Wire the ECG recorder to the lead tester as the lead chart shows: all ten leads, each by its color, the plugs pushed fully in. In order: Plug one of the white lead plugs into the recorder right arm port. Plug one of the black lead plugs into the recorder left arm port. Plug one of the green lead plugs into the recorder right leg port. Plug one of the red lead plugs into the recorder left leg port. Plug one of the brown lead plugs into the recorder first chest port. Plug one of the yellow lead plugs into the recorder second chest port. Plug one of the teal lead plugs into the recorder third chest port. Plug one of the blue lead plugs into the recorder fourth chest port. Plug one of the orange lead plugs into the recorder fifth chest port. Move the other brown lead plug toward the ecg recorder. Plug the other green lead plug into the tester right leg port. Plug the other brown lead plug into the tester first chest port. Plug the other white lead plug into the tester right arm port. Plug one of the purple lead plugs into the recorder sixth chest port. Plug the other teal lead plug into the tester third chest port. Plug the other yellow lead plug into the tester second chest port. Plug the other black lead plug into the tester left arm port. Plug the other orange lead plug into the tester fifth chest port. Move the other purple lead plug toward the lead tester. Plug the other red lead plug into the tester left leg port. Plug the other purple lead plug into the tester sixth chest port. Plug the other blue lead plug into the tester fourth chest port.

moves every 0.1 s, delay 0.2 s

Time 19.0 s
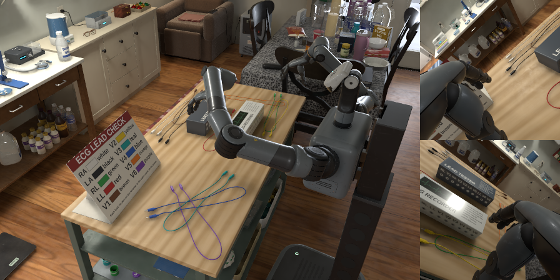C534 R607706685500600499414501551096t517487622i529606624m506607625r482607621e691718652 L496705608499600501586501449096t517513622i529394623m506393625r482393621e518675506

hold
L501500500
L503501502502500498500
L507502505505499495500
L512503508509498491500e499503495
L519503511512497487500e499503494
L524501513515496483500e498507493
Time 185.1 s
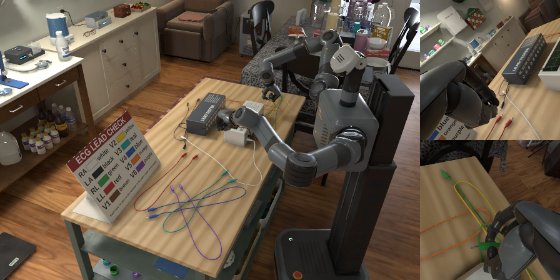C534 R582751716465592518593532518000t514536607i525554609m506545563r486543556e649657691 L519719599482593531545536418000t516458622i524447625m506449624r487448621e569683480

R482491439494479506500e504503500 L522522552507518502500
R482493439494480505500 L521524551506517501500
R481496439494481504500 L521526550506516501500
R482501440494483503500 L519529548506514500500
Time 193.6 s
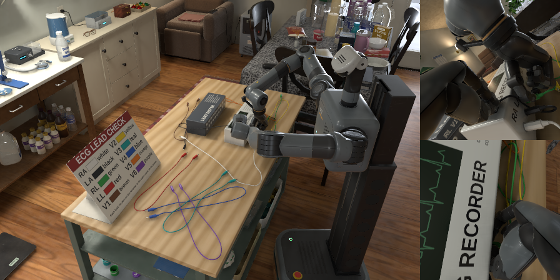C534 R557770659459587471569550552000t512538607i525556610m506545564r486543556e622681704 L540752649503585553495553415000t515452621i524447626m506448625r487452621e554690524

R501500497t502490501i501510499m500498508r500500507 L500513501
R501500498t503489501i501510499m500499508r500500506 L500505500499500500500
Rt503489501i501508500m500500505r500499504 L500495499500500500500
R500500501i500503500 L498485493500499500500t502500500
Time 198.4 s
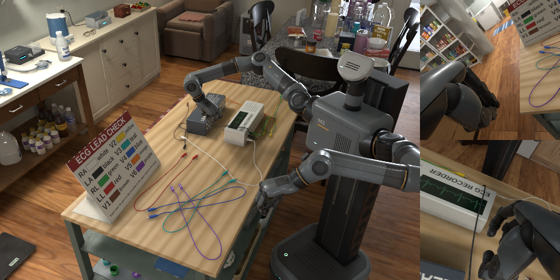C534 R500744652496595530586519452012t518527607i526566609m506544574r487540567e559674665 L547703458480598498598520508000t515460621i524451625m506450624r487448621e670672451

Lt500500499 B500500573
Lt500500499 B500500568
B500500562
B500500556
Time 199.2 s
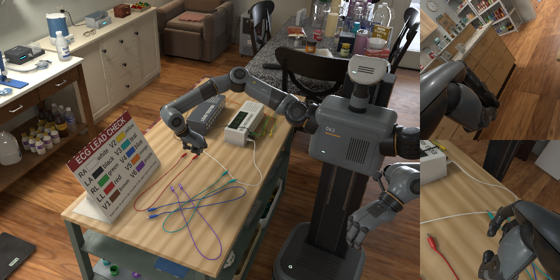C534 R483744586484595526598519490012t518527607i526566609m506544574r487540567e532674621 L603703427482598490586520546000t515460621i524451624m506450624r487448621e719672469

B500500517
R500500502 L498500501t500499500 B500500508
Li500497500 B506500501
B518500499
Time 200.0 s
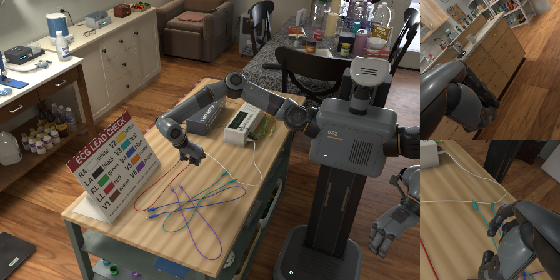C534 R480744567482595524598519498012t518527607i526566609m506544574r487540567e525674604 L613702418483598488582521553000t514460621i524451624m506450624r487448621e724672469

B548500501
B537500500
B522500500
B508500497
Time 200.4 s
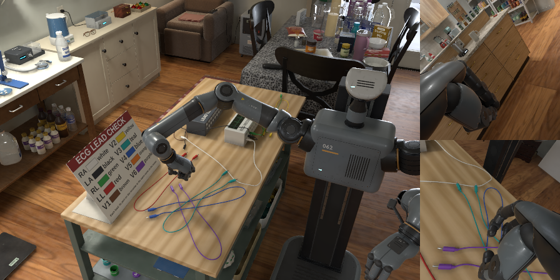C534 R470744547482595525598519499012t518527607i526566609m506544574r487540567e516674584 L604704398483598489582520554000t515460621i524451624m506450624r487448621e714672449

L503497504 B501500488
B499500472
L499499501 B499500455
R498501500 L496501500500501500500 B500500441
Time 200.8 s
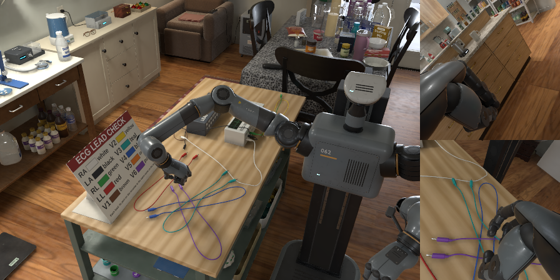C534 R467744542482595525598519498012t518527607i526566609m506544574r487540567e513674580 L599703391483598489583520553000t515460621i524451624m506450624r487448621e711672443

R499501502 B500500433
L499500501 B500500430
B500500430
L501499500 B500500435
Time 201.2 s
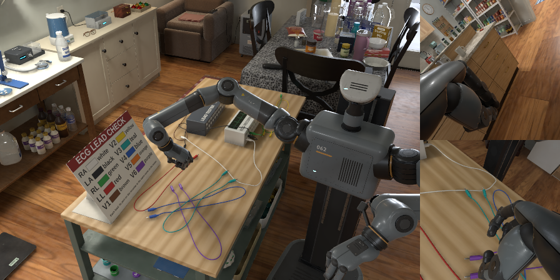C534 R468744565486595527597519484012t518527607i526566609m506544574r487540567e521674599 L578703398481598492589520540000t515460621i524451624m506450624r487448621e693673432

B500500444
B500500456
R500500499 L501500499 B500500470
R500499498 L502500499 B500500486
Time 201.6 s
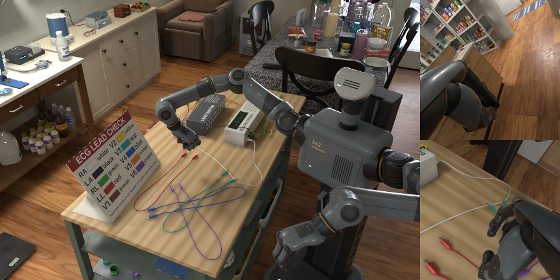C534 R477744602492595529591519463012t518527607i526566609m506544574r487540567e534674620 L547703415480598496596520520000t515460621i524451624m506450624r487448621e670673422

R500499497 L503500498
Lt500499500
hold
hold
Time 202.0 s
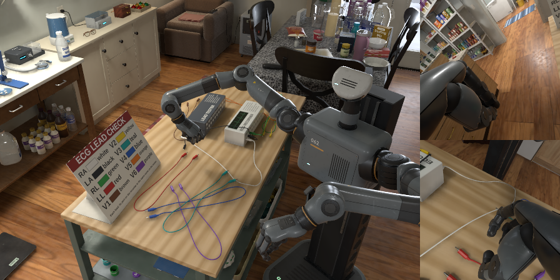C534 R480744610494595530589519458012t518527607i526566609m506544574r487540567e538674626 L540703420480598497597520514000t515460621i524451624m506450624r487448621e663673421

hold
hold
hold
R499512508500509498500
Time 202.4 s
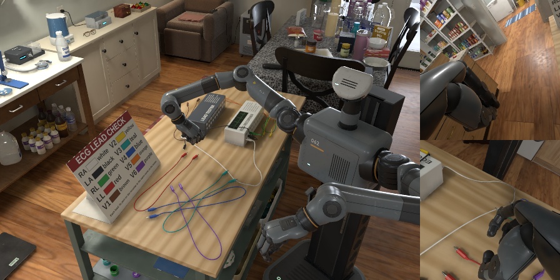C534 R480744610494595530589519458012t518527607i526566609m506544574r487540567e538674626 L540703419480598497597520514000t515460621i524451624m506450624r487448621e663673421

R497527517500518496500
R497542517500525494500
R499552513500528494500
R501549510500524495500
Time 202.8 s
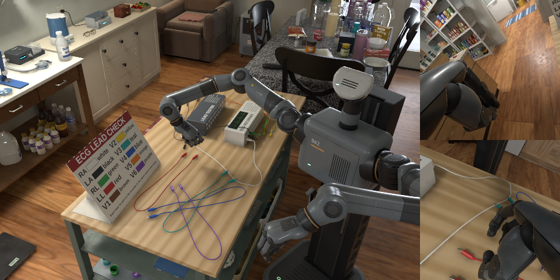C534 R480752614503595530581515443012t518527607i526566609m506544574r487540567e536677625 L540703419480598497597520514000t515460621i524451624m506450624r487448621e663673421

R502539509500517497500
R502522506500509499500
hold
R501500500500500501500
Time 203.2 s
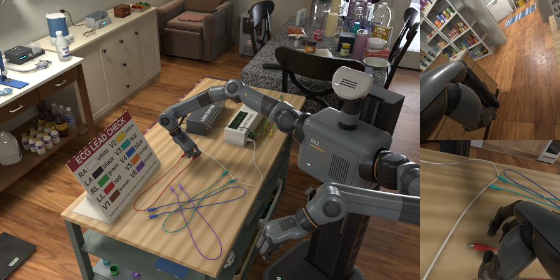C534 R480771618520594527559510420012t518527607i526566609m506544574r487540567e531688624 L540703419480598497597520514000t515460621i524451624m506450624r487448621e663673421

hold
hold
hold
hold
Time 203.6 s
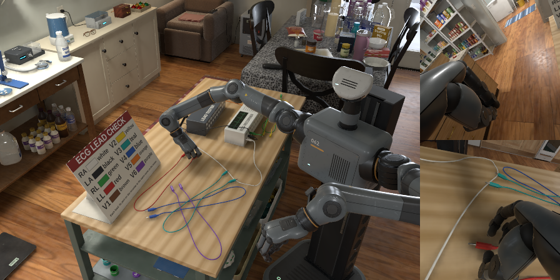C534 R481771618519595526559510420012t518527607i526566609m506544574r487540567e531689624 L540703419480598497597520514000t515460621i524451625m506450624r487448621e663673421

Li500497500
R500499499
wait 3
R501501500500501500500
R502503499 Li500497500
R502504498499502500500
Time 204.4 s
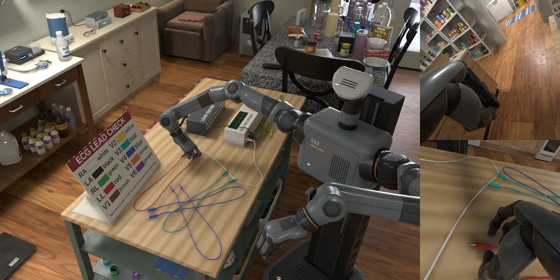C534 R480771618519595526559510420012t518527607i526566609m506544574r487540567e531689624 L540703419480598497597520514000t515460621i524451624m506450624r487448621e663673421

R502505497499502500500
R502505498
R501505499500501500500 Li500497500
R500506499
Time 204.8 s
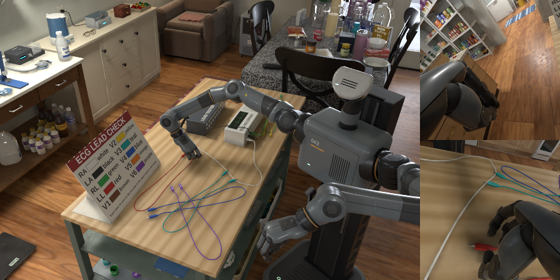C534 R481773617520595525557510418012t518527607i526566609m506544574r487540567e531689624 L540703419480598497597520514000t515460621i524451624m506450624r487448621e663673421

R500506500 Lt501499500i500497500
R500505500 Li500497500
R500505500 Li500497500
R500505500
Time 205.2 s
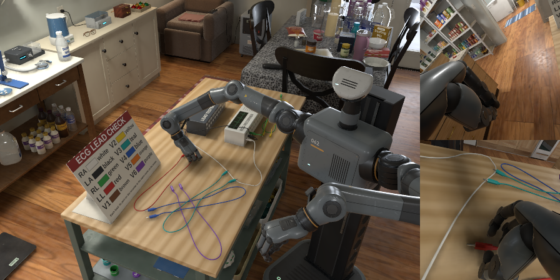C534 R481775617520595525556510418012t518527607i526566609m506544574r487540567e531690624 L540703419480598497597520514000t515460621i524451624m506450624r487448621e663673421

R500505500
R500505500
R500505500
R500499500i500500501
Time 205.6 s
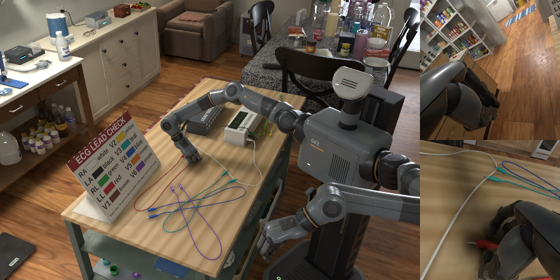C534 R481778617520595525556510418012t518527607i526566609m506544574r487540567e530692624 L540703419480598497597520514000t515460622i524451624m506450624r487448621e663673421

hold
R499500500
hold
hold
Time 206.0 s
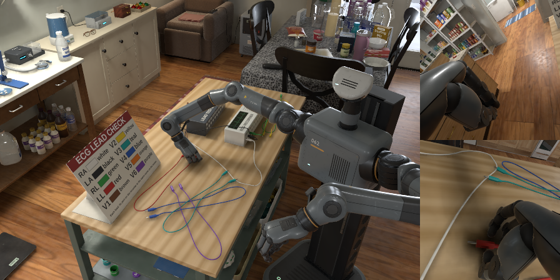C534 R482777617520595525556510418012t518527607i526566609m506544574r487540567e530691624 L540703419480598497597520514000t515460622i524451624m506450624r487448621e663673421

hold
Rt500505500i500495500
R500500500501499500500
Ri500495500
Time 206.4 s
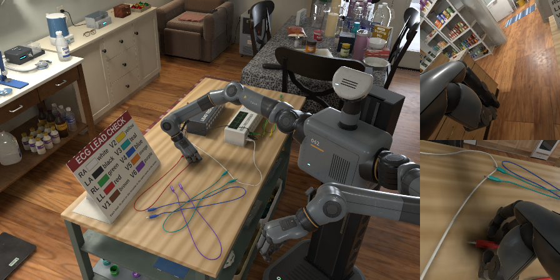C534 R481778617520595525556510418011t518527607i526565609m506544574r487540567e530692624 L540703419480598497597520514000t515460622i524451624m506450624r487448621e663673421

Ri500495500 Lt500499500
Ri500495500
Rt499501500i499495500
Rt499503500i499495500
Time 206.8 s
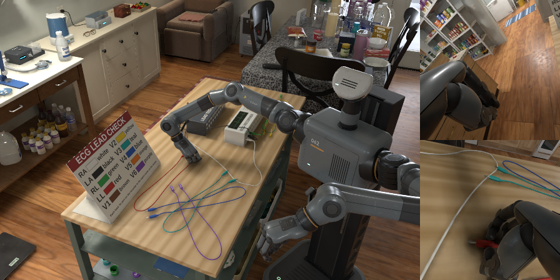C534 R481778617520594526557510418003t518532607i525559609m506544574r487540567e530692624 L540703419480598497597520514000t515460622i524451624m506450624r487448621e663673421

R500501500t500499500i500499499 Li500497500
Rt501506497i499495496m500500499r500500498
R501502500t502512494i499490493m500500497r500500497
Rt503516492i499487491
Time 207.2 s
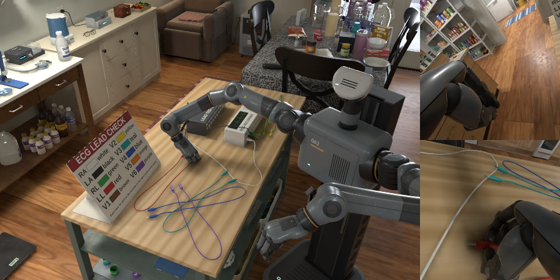C534 R481778617520594526557510418002t517532608i525555609m506544574r487540567e530692624 L540703419480598497597520514000t515460622i524451624m506449624r487448621e663673421

Rm500500497r500500497
Rt503516493i499486492m500500497r500500497
Rt503512496i499489495m500500497r500500497
Rt502509497i499492496m500500497r500500497 Li500497500
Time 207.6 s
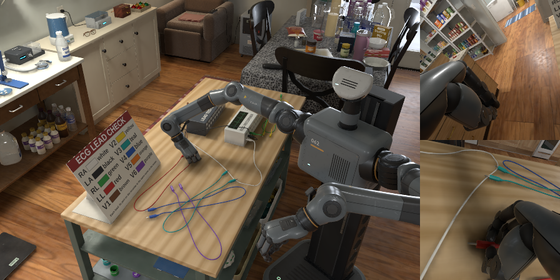C534 R482778617520594526557510418000t517534606i525554608m506544571r487540564e530692624 L540703419480598497597520514000t515460622i524451624m506449624r487448621e663673421

Rt503511495i499490494m500500497r500500497 Li500497500
R500492499500499500500t503513493i499488492m500500497 Li500497500
R501477497500496500500t504515493i499487491m500500497r500501498 Li500497500
R505463492501489502500t503511495i499490494m500500497r500501498 Li500497500
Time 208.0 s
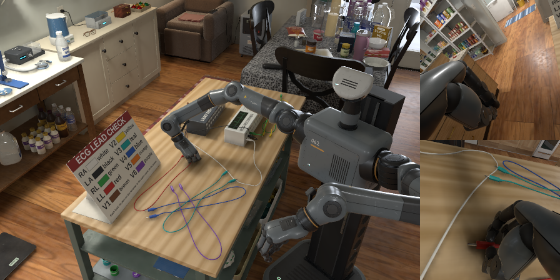C534 R482778617520594526557510418000t516534607i525554609m506544567r487540559e530692624 L540703419480598497597520514000t515460622i524451624m506449624r487448621e663673421

R511456484502478504500t503506497i499494496 Li500497500
R515457476502469505500t503507497i499493496m500501498r500501499 Li500497500
R517465471502466505500t503509496i499492495m500501499 Li500497500
R518473469501466505500t503511495i499490494r500502499 Li500497500
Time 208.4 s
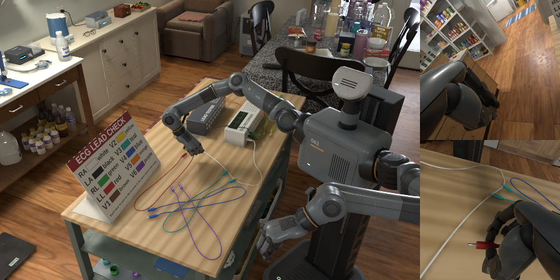C534 R484762612509595531574515434000t516534607i525554609m506544564r487541557e534681625 L540703419480598497597520514000t515460622i524451624m506449624r487448621e663673421

R519478469501466505500t503513494i499489493 Li500497500
R520482469500466505500t504514493i499487492 Li500497500
R520485469499466504500t504516492i499486490 Li500497500
R519487470498466504500 Li500497500
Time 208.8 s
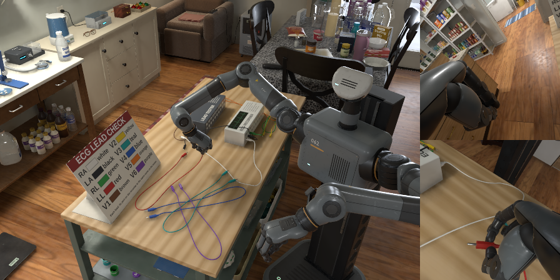C534 R492751599484594531595523480000t516534607i525554609m506545563r486543556e541670627 L540703419480598497597520514000t515460622i524451624m506449624r487448621e663673421

R518489471497467504500 Li500497500
R516491475497471504500 Li500497500
R514493479498475503500 Li500497500
R509495486498483502500 Li500497500
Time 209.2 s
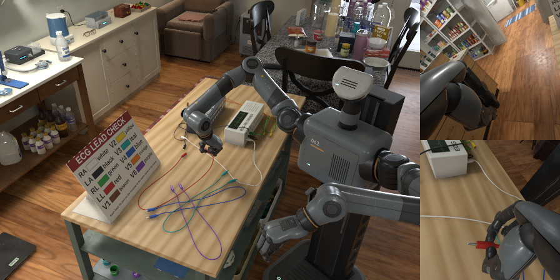C534 R499745585465592515591530527000t516534607i525554609m506545563r486543556e546665627 L540703419480598497597520514000t515460622i524451624m506449624r487448621e663673421

R504498494499493500500 Li500497500
Rt504514493i499487492 Li500497500
Rt504509496i499491495 Li500497500
R500500500t504507497i500494496 Li500497500
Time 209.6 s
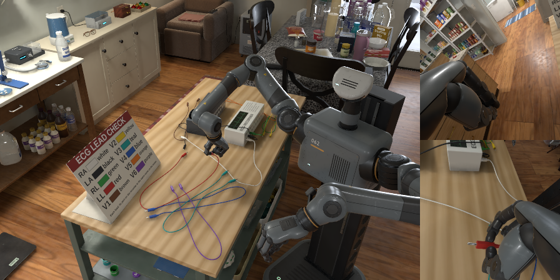C534 R503744580460592506583533545000t516534607i525554609m506545563r486543556e548663628 L540703419480598497597520514000t515460622i524451624m506449624r487448621e663673421

Li500497500 B500500499
Rt503507497 Li500497500 B500500494
Li500497500 B500500486
Li500497500 B500500475
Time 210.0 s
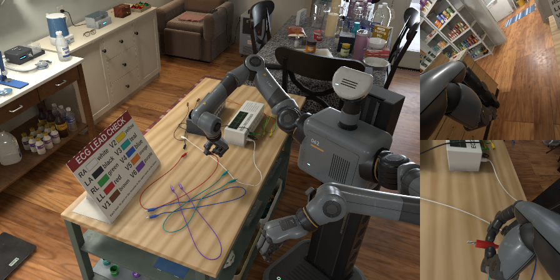C534 R503744580461592506583533544000t518534607i525555609m506545563r486543556e548663628 L540703419480598497597520514000t515460622i524451624m506449624r487448621e663673421

L499500502i500497500 B500500464
R500500502 Li500497500 B500500455
Li500497500 B500500448
Li500497500 B500500442
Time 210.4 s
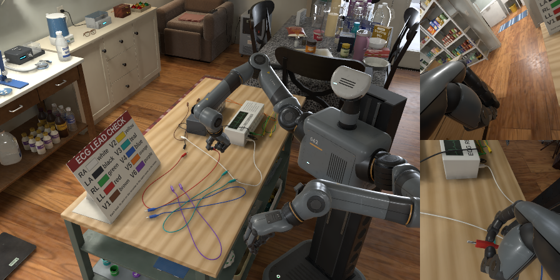C534 R506744591461592509587533537000t518534607i525555609m506545563r486543556e554663633 L530703428480598499598520506000t515460622i524451624m506449624r487448621e655673419

R501500501 L499499501i500497500 B500500436
Li500497500 B500500429
Li500497500 B500500424
Li500497500 B500500421
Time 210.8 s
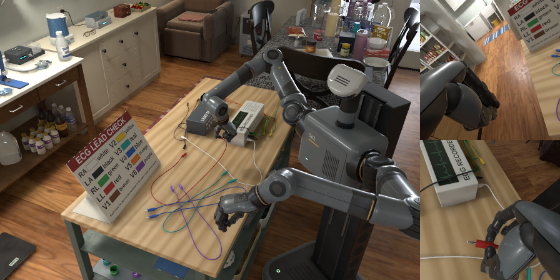C534 R517744614464592516592533521000t518534607i525555609m506545563r486543556e570663646 L510703449480598503597520488000t515460622i524451624m506449624r487448621e633673418

Li500497500 B500500419
Li500497500 B500500418
Li500497500 B500500419
Li500497500 B500500421
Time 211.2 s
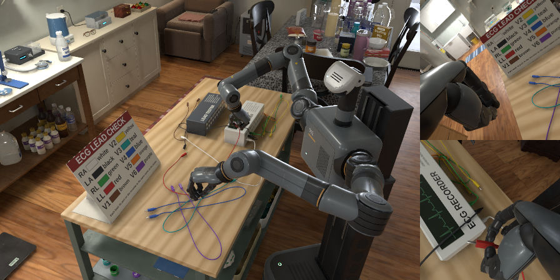C534 R536744640468592524594533499000t518534607i525555609m506545563r486543556e596662658 L491703482481598507592520465000t515460622i524451624m506449624r487448621e603673422

Li500496500 B500500424
B500500428
B500500433
Li500497500 B500500439
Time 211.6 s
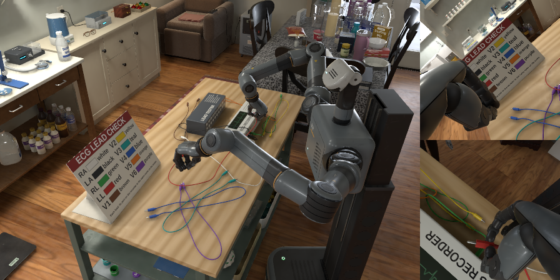C534 R561744661475592531591533477000t518534607i525555609m506545563r486543556e624662664 L480703517483598511581520445000t515460622i524450625m506449624r487448621e574673433

L500500499 B500500446
B500500455
R499500499 B500500464
L500500498 B500500473
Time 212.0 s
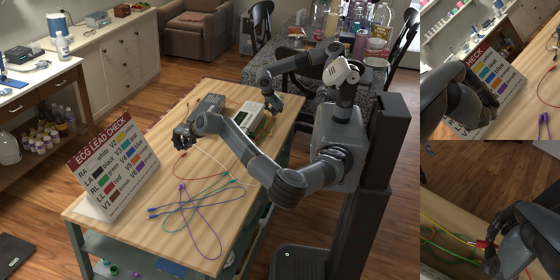C534 R583744672481592535586533461000t518534607i525555609m506545563r486543556e646662664 L477703545485598514570520431000t515460622i524450625m506449624r487448621e554673446

B500500483
R499499499 L500500498 B500500492
hold
hold
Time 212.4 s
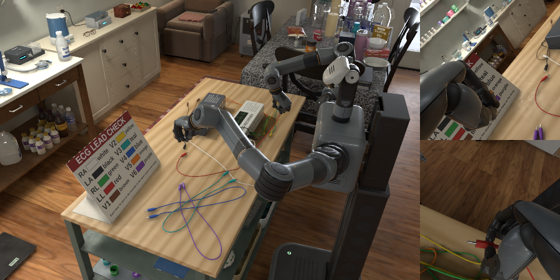C534 R592744675483592536583533454000t518534607i525555609m506545563r486543556e656663663 L477703556486598515565520427000t515460622i524450625m506449624r487448621e546673453

R500500500 Li500497500
Li500497500
Li500497500
Li500497500
Li500497500
Li500497500
